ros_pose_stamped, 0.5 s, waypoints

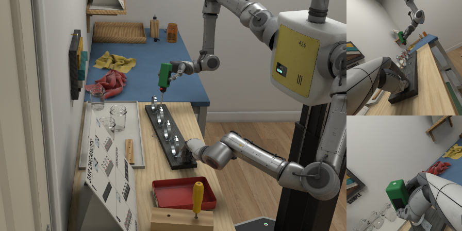R 389 -520 197, 85 40 -33, 43 -90 1, 37, tips 14 22 134, 24 75 135, 6 76 135, -12 74 130. L 471 -83 32, 3 -47 -88, -5 88 -47, 0, tips 19 -55 132, 24 -62 136, 6 -50 132, -11 -55 131. Camera 1207 1177 968, -41 -79 -46, -90 43 6
right_pose: {position: {x: 0.3890, y: -0.5201, z: 0.1966}, orientation: {x: -0.793, y: -0.184, z: -0.567, w: 0.123}}
right_gripper: {position: 0.0373}
right_thumb: {thumb_x: 0.0139, thumb_y: 0.0218, thumb_z: 0.1339}
right_index: {index_x: 0.0243, index_y: 0.0749, index_z: 0.1351}
right_middle: {middle_x: 0.0057, middle_y: 0.0757, middle_z: 0.1352}
right_ring: {ring_x: -0.0115, ring_y: 0.0738, ring_z: 0.1303}
left_pose: {position: {x: 0.4711, y: -0.0835, z: 0.0323}, orientation: {x: -0.027, y: 0.970, z: -0.241, w: 0.009}}
left_gripper: {position: 0.0000}
left_thumb: {thumb_x: 0.0194, thumb_y: -0.0546, thumb_z: 0.1317}
left_index: {index_x: 0.0241, index_y: -0.0623, index_z: 0.1364}
left_middle: {middle_x: 0.0057, middle_y: -0.0501, middle_z: 0.1321}
left_ring: {ring_x: -0.0114, ring_y: -0.0551, ring_z: 0.1312}

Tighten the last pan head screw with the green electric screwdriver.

right_pose: {position: {x: 0.3937, y: -0.5246, z: 0.2045}, orientation: {x: -0.857, y: -0.211, z: -0.467, w: 0.052}}
right_gripper: {position: 0.0225}
right_thumb: {thumb_x: 0.0271, thumb_y: 0.0533, thumb_z: 0.1248}
right_index: {index_x: 0.0228, index_y: 0.0571, index_z: 0.1295}
right_middle: {middle_x: 0.0058, middle_y: 0.0652, middle_z: 0.1319}
right_ring: {ring_x: -0.0114, ring_y: 0.0723, ring_z: 0.1301}
left_pose: {position: {x: 0.4707, y: -0.0823, z: 0.0273}, orientation: {x: -0.028, y: 0.971, z: -0.239, w: 0.006}}
left_gripper: {position: 0.0002}
left_thumb: {thumb_x: 0.0212, thumb_y: -0.0754, thumb_z: 0.1203}
left_index: {index_x: 0.0214, index_y: -0.0423, index_z: 0.1280}
left_middle: {middle_x: 0.0056, middle_y: -0.0467, middle_z: 0.1311}
